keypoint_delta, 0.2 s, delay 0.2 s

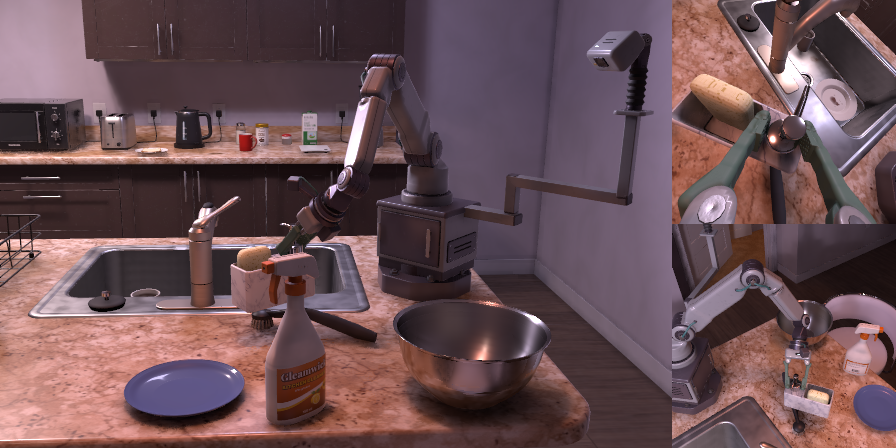R -85 388 1333, -55 69 46, 64 -1 77, 35. Camera 574, 0 25 97, 100 -1 0

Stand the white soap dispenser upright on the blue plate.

R456500455488498427439499430
